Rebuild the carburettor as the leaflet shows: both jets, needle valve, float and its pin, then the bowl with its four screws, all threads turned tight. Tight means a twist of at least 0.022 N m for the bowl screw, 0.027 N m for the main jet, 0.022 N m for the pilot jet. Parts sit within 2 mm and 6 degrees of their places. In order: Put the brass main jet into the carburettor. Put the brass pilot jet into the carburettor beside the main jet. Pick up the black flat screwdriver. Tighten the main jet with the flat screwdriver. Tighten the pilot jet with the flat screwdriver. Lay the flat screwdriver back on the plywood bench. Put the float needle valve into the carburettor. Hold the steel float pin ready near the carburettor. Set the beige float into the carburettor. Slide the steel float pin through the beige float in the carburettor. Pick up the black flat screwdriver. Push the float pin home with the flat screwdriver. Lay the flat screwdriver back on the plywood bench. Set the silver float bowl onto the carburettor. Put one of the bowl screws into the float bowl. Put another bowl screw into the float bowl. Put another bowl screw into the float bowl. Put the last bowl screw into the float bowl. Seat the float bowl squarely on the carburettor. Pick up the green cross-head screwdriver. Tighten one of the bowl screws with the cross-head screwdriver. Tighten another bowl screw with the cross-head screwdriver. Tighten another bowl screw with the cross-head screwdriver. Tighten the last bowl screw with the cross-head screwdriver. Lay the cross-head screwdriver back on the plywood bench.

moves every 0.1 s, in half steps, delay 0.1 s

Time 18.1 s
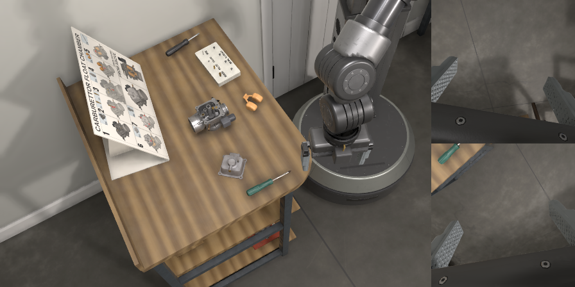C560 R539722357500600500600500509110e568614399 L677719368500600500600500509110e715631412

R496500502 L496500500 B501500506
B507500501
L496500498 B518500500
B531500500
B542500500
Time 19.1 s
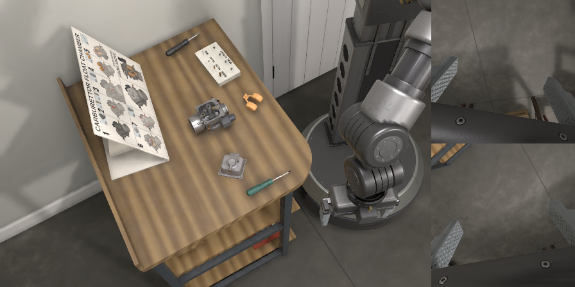C560 R544722324500600500600500510110e572614369 L681720335500600500600500510110e718631383

B551500500
B542500500
B531500500
B518500500
hold
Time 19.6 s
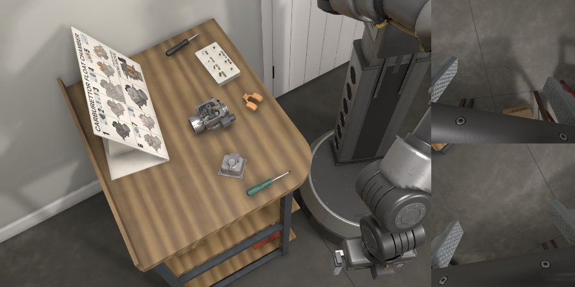C560 R546723301500600501600500510110e574614345 L683720313500600500600500510110e720631359

hold
hold
hold
hold
hold
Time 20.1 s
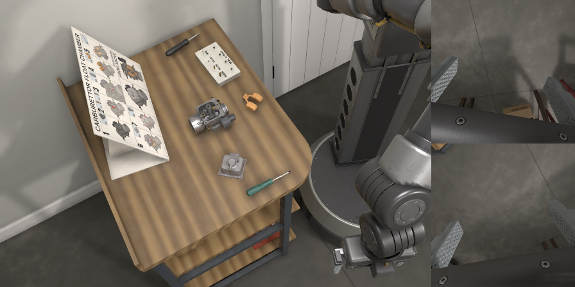C560 R546722302500600500600500510110e574614344 L683719313500600500600500510110e721631358

hold
hold
hold
hold
hold
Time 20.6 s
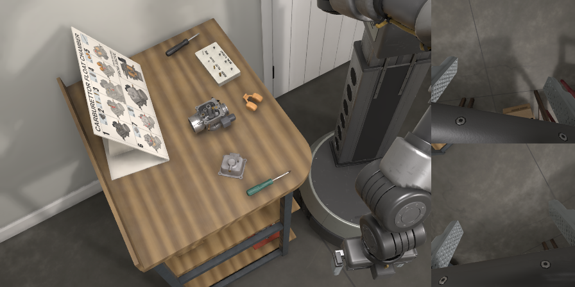C560 R546722302500600500600500510110e574614344 L683719314500600500600500510110e721631358

hold
R496500498
R490500500502500504500
R482502500504498506500
R474504498506498510500
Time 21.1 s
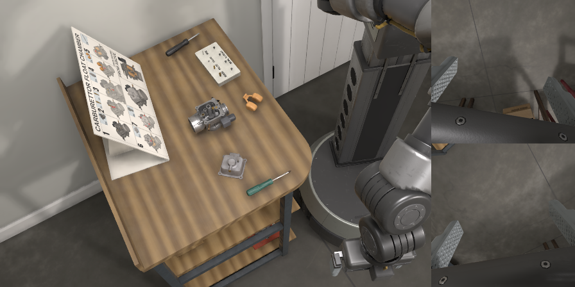C560 R544722301498600501599502510110e574615343 L683719313500600500600500510110e721631358

R464504496506498512500
R458504495508498516500
R452504495510496518500
R444502493512496522500
R436500493514494526500e508542486
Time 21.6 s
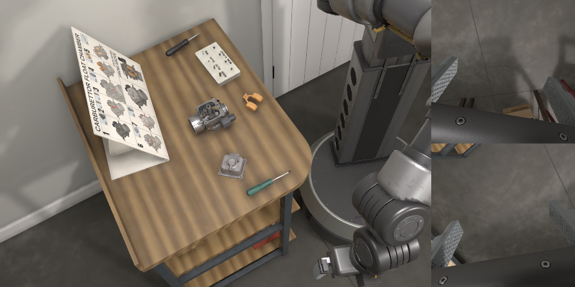C560 R535723300486599507598513513110e574618342 L683720313500600500600500510110e721631358

R430496493516494528500e506548484
R428492493518494532500
R426486491520494534500
R426480489520492538500
R424474487521492542500
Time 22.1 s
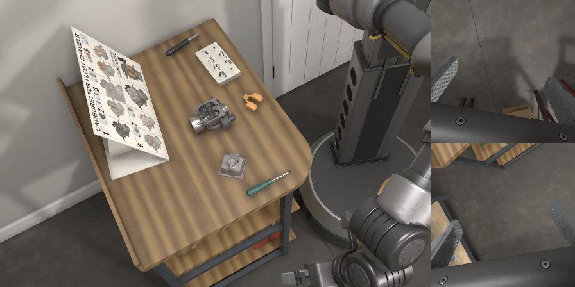C560 R518721299461590520591534521110e575629338 L683720313500600500600500510110e721631358

R428468487523492546500
R436460483525492550500e510576488
R446452479527490552500e508582490
R460446475527490556500
R472442472527488560500
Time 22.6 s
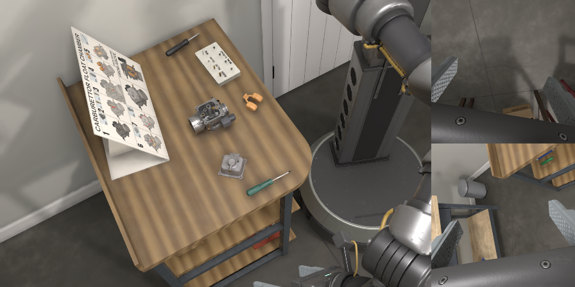C560 R502712295429562532570561538110e576645335 L683720313500600500600500510110e721631358

R490440468527488564500
R506440466525488566500
R522440464519488570500
R532446464513486570500
R538454466505486568500
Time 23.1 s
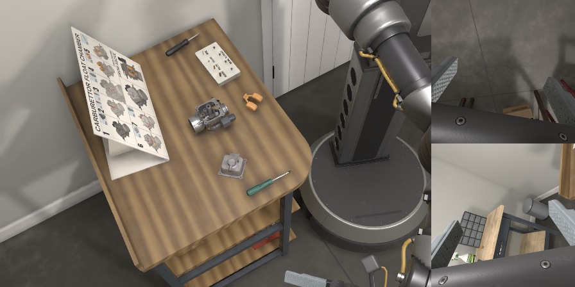C560 R503696286405503531522579557110e577670336 L683720313500600500600500510110e721631358

R536460468495484564500
R530462470487480562500
R522464470481476560500
R518464472475472558500
R518462472471466556500e474568518
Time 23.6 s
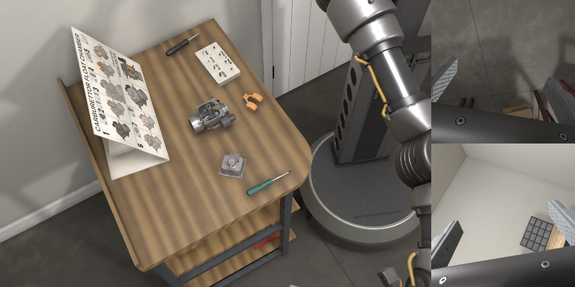C560 R510687278411458518470583547110e573687340 L683720313500600500600500510110e721631358

R520460476469462556500e474568522
R526458480469458556500
R532456486467454556500
R540454493467448558500
R550454497467440558500
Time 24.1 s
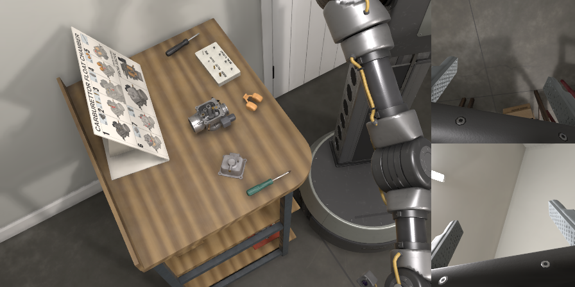C560 R518677274435424506424565507110e566703345 L683720313500600500600500510110e721631358

R560456499467430558500
R568454499467416556500
R570450493469398556500
R566448485475380554500
R554452477485370550500
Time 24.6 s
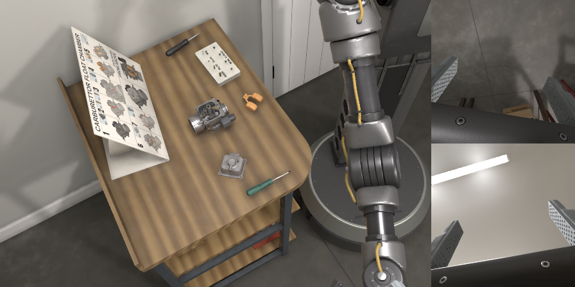C560 R534666272476403496428521434110e553716352 L683720313500600500600500510110e721631358

R546456471499366544500
R544462469513368542500
R544470473525372540500e406496503
R546484475537378540500e402492505
R546502479550384539500e400486509
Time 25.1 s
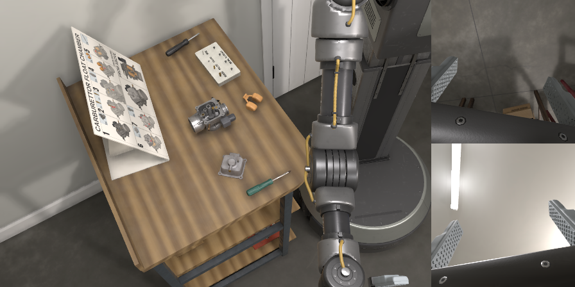C560 R545659265522404482520523405110e531716352 L683720313500600500600500510110e721631358

R544518483562390537500e402478509
R542538489574398535500e404476511
R538558494584406535500e404472513
R536580502594416537500e406466515
R532602512604424539500e406458517
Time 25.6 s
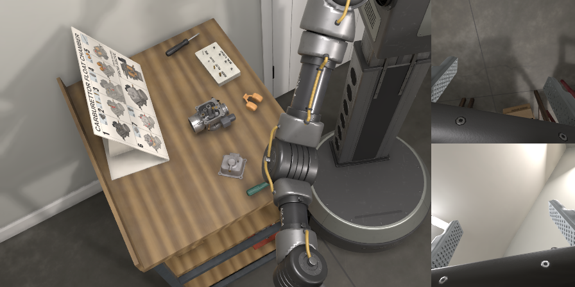C560 R554668263564429470563571467110e513712354 L683720313500600500600500510110e721631358

R530632524615434545500e410452515
R534656534611448553500e422442507
R546650537579464559500e452440489
R566618527529476556500
R588580515483478552500
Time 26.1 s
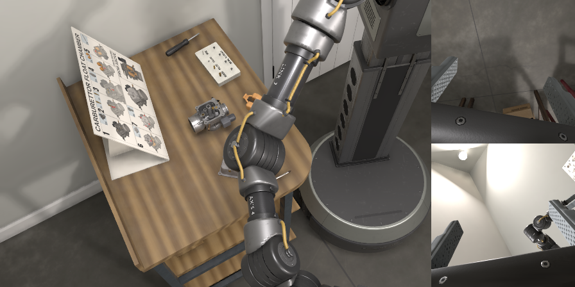C560 R564701269595489470527579555110e495701357 L683719313500600500600500510110e721631358

R606550505449476545500
R608530501431472539500
R600522501424470535500
R586516501420470535500
R574516499420468533500
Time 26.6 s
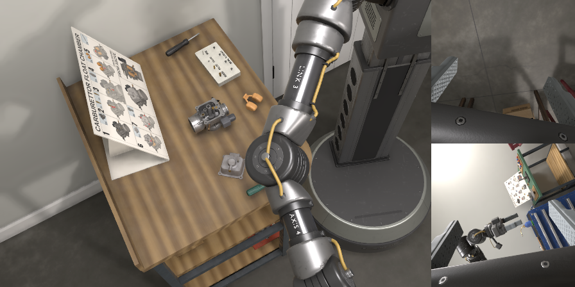C560 R590712270598516491484599506110e508685341 L683720313500600500600500510110e721631358

R562514499420466533500
R548514499426464533500e562436463
R536518500430464535500e558440467
R524520502436462537500
R512526508446462537500
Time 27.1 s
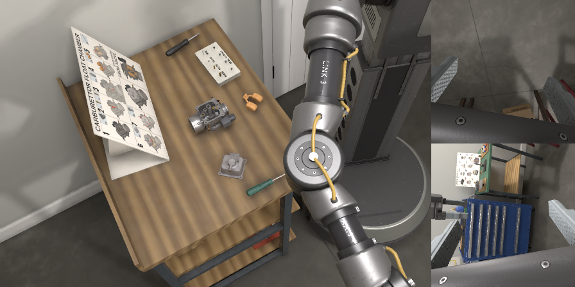C560 R601717270590543502467574441110e523670333 L683720313500600500600500510110e721631358

R500528510454462537500
R488532512460462539500
R476530512465464540500
R466528510471466540500
R458526507475468540500e540456495
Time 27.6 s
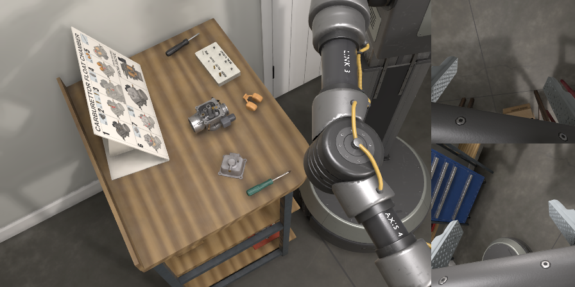C560 R599723272572569509471541414110e530659330 L683720313500600500600500510110e721631358

R452520505477470540500e538460494
R446514501480472538500
R440508497482474536500
R440502495484476536500
R440496493486478534500
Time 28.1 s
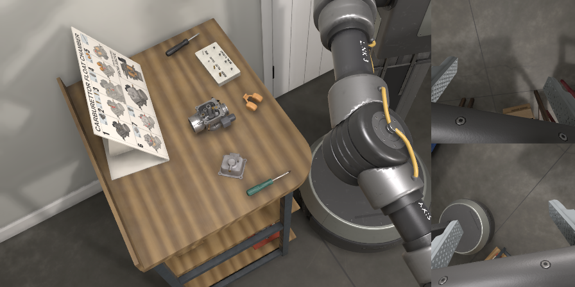C560 R586727272545589509485518403110e538649329 L683720313500600500600500510110e721631358

R442490491488478532500
R442488489490480528500
R444484489490482526500
R446482489492486526500
R452480491492488524500
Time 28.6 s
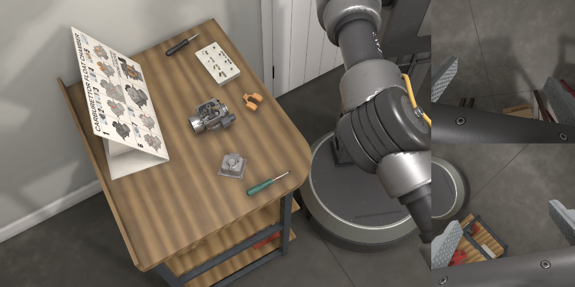C560 R570724270518598505500505400110e543639330 L683720313500600500600500510110e721631358

R458480491494488520500
R462480492494490518500e512488502
R466482492496492516500
R472484494496492512500
R476488496498494510500
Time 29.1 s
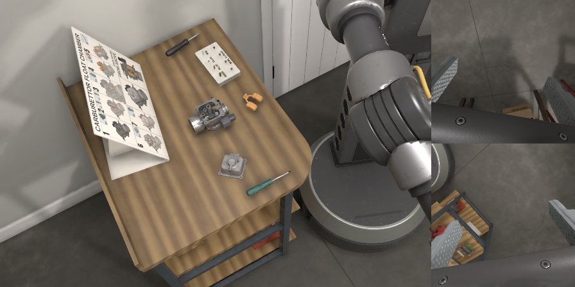C560 R562720268505600501507501400110e546636331 L683719313500600500600500510110e721631358

R482490498498496508500
R490494498
hold
R498498500
hold
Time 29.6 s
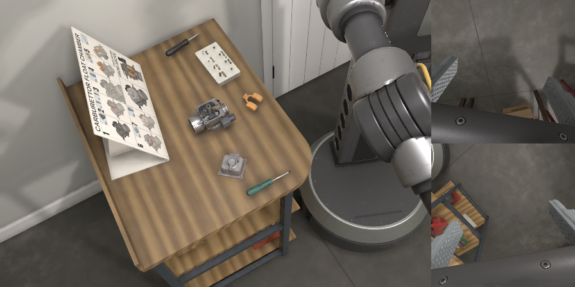C560 R559718267500600500509500400110e547634331 L683720313500600500600500510110e721631358

hold
B500500498
B500500493
B500500486
B500500477
R496502500 B500500469
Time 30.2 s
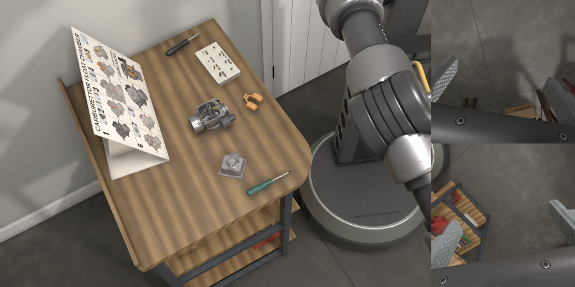C560 R553718269500600500506500400110e543634333 L679720311500600500600500506110e717631354

B500500462
L494498500 B500500456
R498500502 B500500449
R498498502 L498500500 B500500442
B500500436
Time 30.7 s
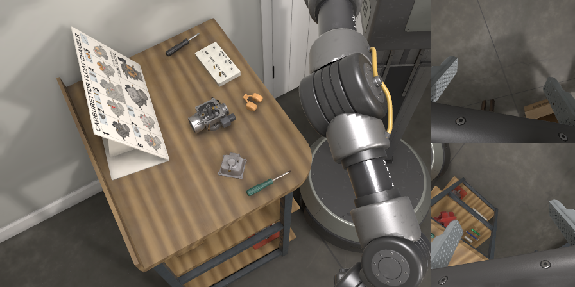C560 R524718281500600500489500401110e524634346 L654720300500600500599500489110e700631336

B500500431
R496500501 L496498501 B500500426
B500500421
R497500503 B500500419
B500500416
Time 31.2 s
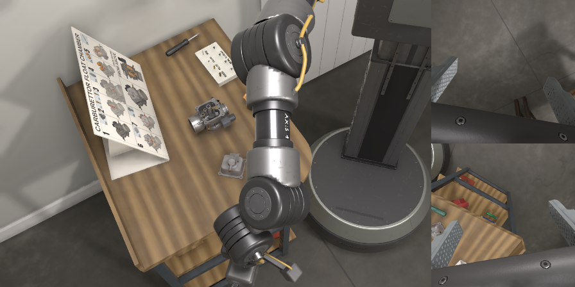C560 R482718309501600500463500407110e500634371 L613720293500600500593500464110e667631316

B500500413
B500500413
B500500412
L500500500 B500500410
B500500413
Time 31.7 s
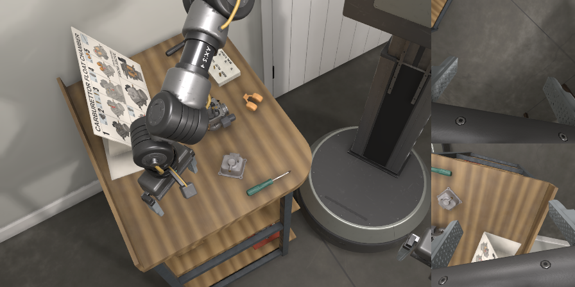C560 R445718355501600500436500423110e482634408 L565720299500600500577500436110e623631304

B500500413
B500500416
B500500419
B500500423
B500500427
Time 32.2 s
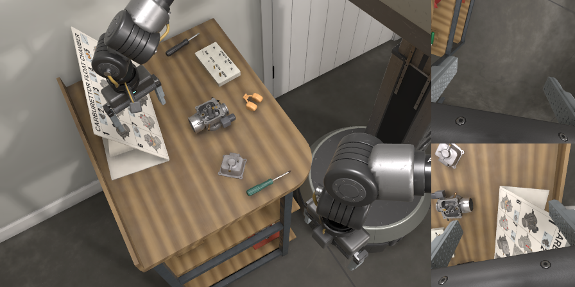C560 R426718402501600500418500443110e476634440 L526720316500600500557500418110e587631304

B500500432
L503498499 B500500437
B500500443
R501500498 L503500499 B500500450
R501498496 L503500499 B500500457
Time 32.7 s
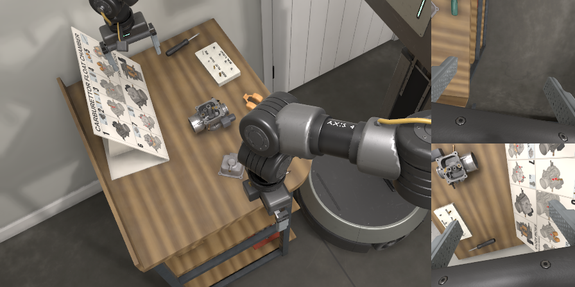C560 R420718444500600499407500463110e478634471 L498719338500600500537500407110e554631313

R504498495502500501500 B500500463
R503498497 L503500497 B500500471
B500500479
R500500498 B500500486
R501500496 L502500498
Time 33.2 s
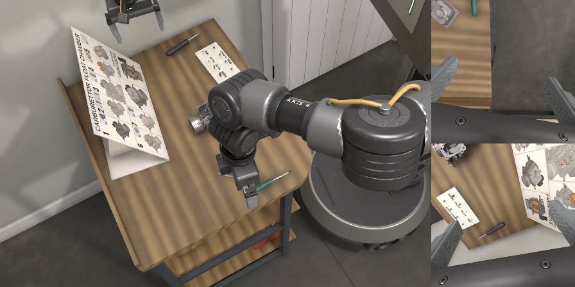C560 R421718465500600500403500474110e482634487 L487719350500600500526500403110e537631321

hold
hold
hold
hold
hold
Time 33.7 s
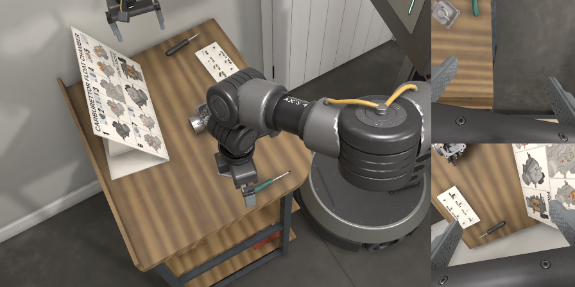C560 R421718465500600500403500475110e482634487 L487720350500600500526500403110e537631321

hold
R500506500 L500506500
R500514500e500514500 L500514500e500514500
R500526500e500528500 L500528500e500528500
R500538500e500538500 L500538500e502538500
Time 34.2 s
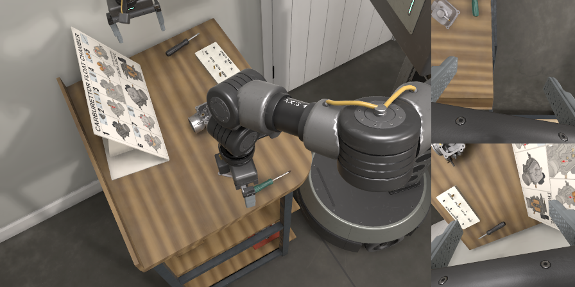C560 R421721465500600500403500475110e482637487 L487722350500600500526500403110e537634321

R500546500e500546500 L500546500e500546500
R500556500e498554500 L500556500e498554500
R500552500e498550500 L500552500e498552500
R500546500e500544500 L500546500e500544500
R500546500e500544502 L502546500e500546500
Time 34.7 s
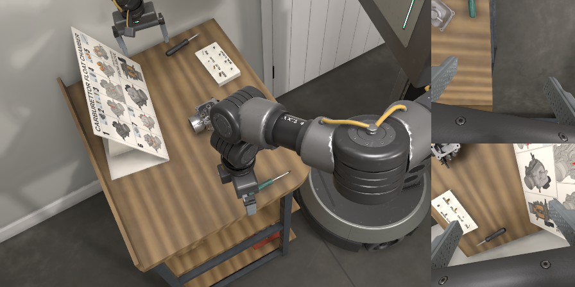C560 R421733465500600500403500475110e482648487 L487734350500600500526500403110e536645321

R502546500e500546500 L502546500e500546500
R502546500e500546500 L500546500e500546500
R500546500e500546500 L500546500e500546500
R500544500e500544500 L500544500e500546500
R500542502e500544500 L500542500e500544500
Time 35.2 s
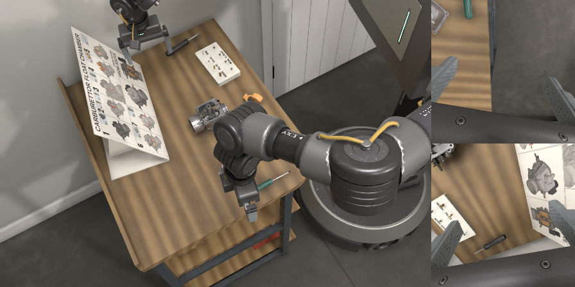C560 R421745465500600500403500475110e482660487 L487746350500600500526500403110e536657320

R500542500e500544500 L500542500e500544500
R500542500e500544500 L502542500e500544500
R500544500e500544500 L502544502e500544500
R500544500e500544500 L500544500e500544500
R500544500e500544500 L500544500e500544500
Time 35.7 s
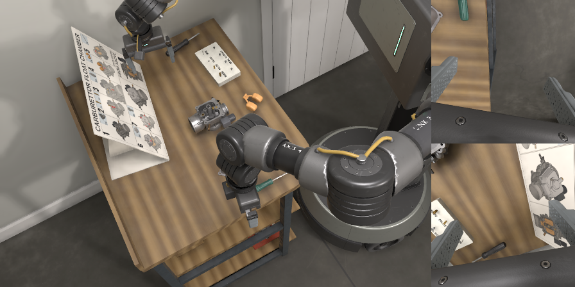C560 R421755465500600500403500475110e482671487 L487757350500600500526500403110e536667320

R500542500e500544500 L500542500e500544500
R500542500e500542500 L500542500e500542500
R502540500e500540500 L500540500e500540500
R502540500e500540500 L500540500e500540500
R500538500e500540500 L502540500e500540500
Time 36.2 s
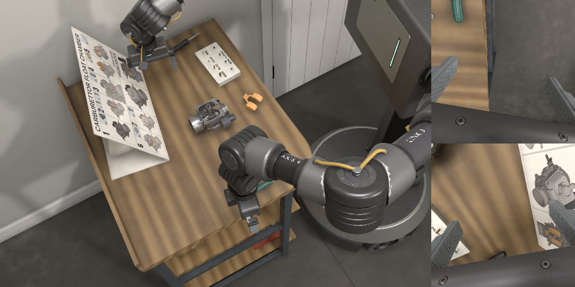C560 R421766465500600500403500475110e482681487 L487767350500600500526500403110e536678320

R500536502e500538500 L502538500e502538500
R500528500e502534500 L500528500e502534500
R502520500e502524500 L500518500e502524500
hold
hold
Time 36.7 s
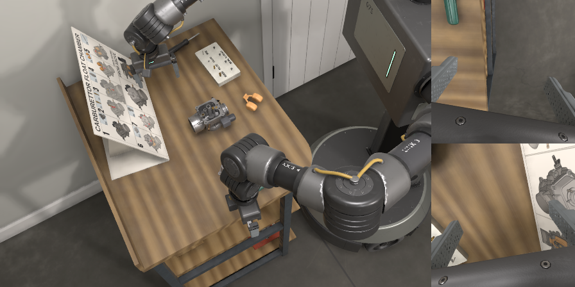C560 R421772465500600500403500475110e482687487 L487773350500600500526500403110e537684320

hold
R500502500
hold
R500502500500500500460
R513506506500514500460
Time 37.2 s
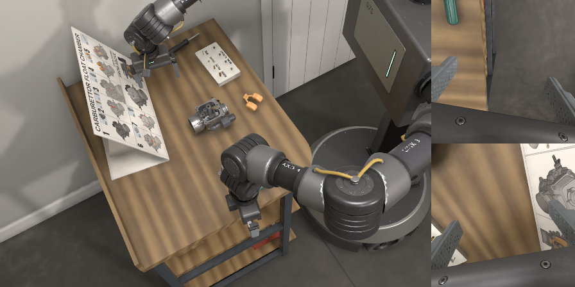C560 R421772465500600500403500475110e482688487 L487773350500600500526500403110e537684320

R532512514500536500460e491502551
R558520527500564500460
R581528537500586500460
R593530545500604500460
R601532547500612500460
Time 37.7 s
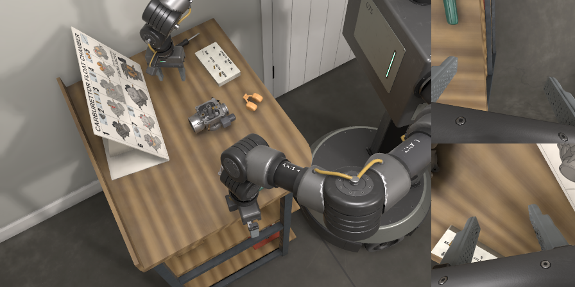C560 R436777471500600500404500529048e480688510 L487773350500600500526500403110e537684321

R604534545500616498474
R604536545500614498500e513520598
R600536544500610498500e516508580
R598534544500606498500
R581528535498588498500
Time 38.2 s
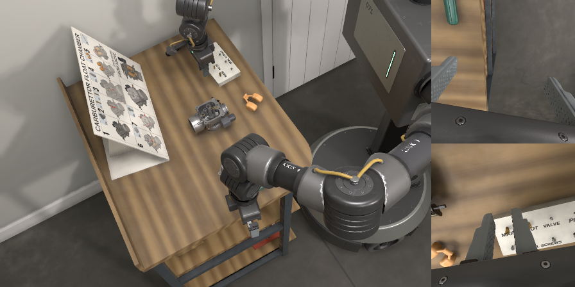C560 R458784481499600500459500591022e483692530 L487773350500600500526500403110e537685320

R560522527500568498500e511516543
R536514515500540498500e505502515
hold
R504500499500504500500
hold
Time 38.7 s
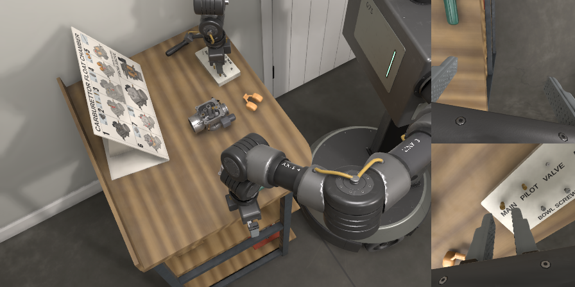C560 R468788485500600500499500600022e485695539 L487773350500600500526500403110e537684320

hold
R502518502
R504532501
R504540501
R502532500
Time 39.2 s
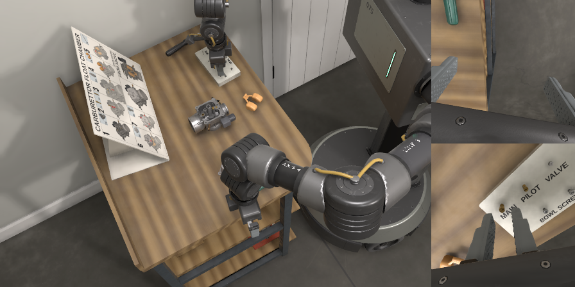C560 R469793486500600500500500600022e484698538 L487773350500600500526500403110e537685321

hold
hold
R500500500
hold
hold
R500500500500500498478
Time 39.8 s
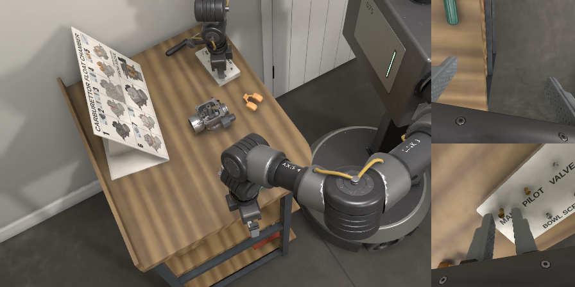C560 R469795486500600500500500600022e484700538 L487773350500600500526500403110e537684321

hold
hold
hold
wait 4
R500486500
R500474500
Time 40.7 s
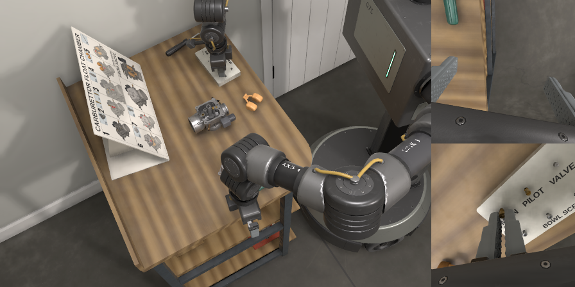C560 R469795486501600500499500600007e484700538 L487773350500600500526500403110e537685321

R500476500
hold
hold
hold
R500482498
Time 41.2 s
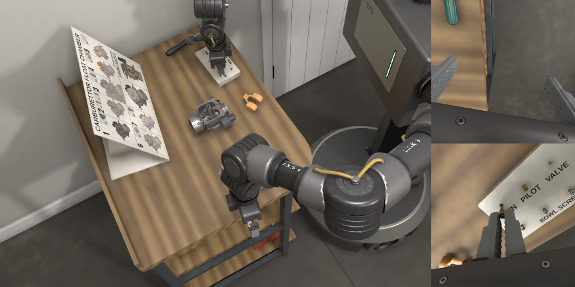C560 R469792486501600500500500600007e485698538 L487773350500600500526500403110e537685321

R501464496
R497456481500506502500
R495458462500514500500e495460469
R488450433500524500500e491444437
R484438410500532500500e489444415
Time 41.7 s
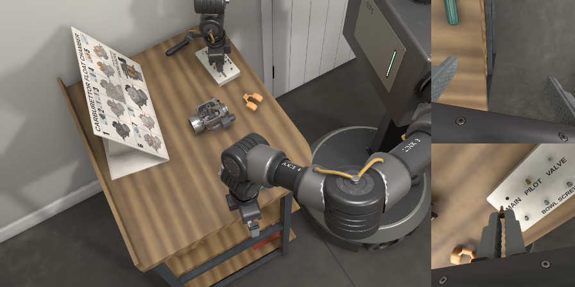C560 R468783481500600500506500600007e484689533 L487773350500600500526500403110e537685321

R482436387500540500500e488452394
R480444374500544500500e493456381
R479462370500546500500e497470371
R480482376500544500500e499492380
R484494398498538502500e501506403
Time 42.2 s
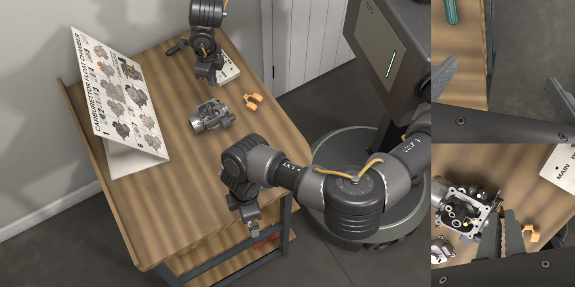C560 R464771456500600500536500593007e482681510 L487773350500600500526500403110e537685321

R488498429498526502500
R494500466500514502500
R498500489
hold
hold
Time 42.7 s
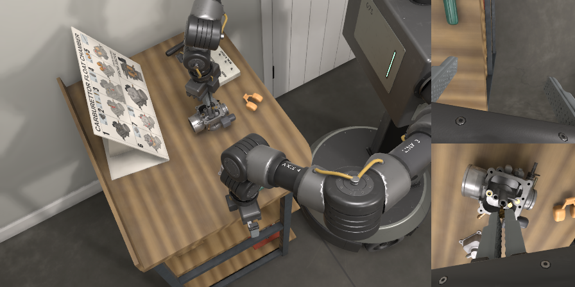C560 R461770440500600500554500584007e483682495 L487773350500600500526500403110e537685321

hold
hold
hold
R500500502
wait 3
R502508500500500498500
R502518500501500496500
R502524500
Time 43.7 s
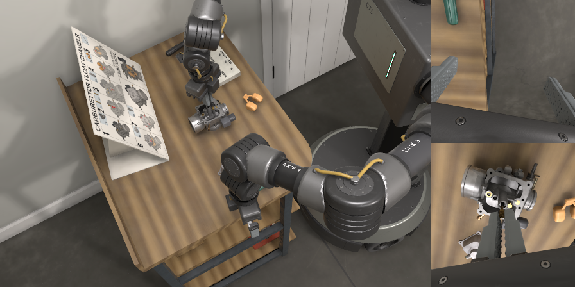C560 R461772440501600500554500584007e482683494 L487773350500600500526500403110e537685321

R500524500500502498500
R500526500
R502524500
R500516500
hold
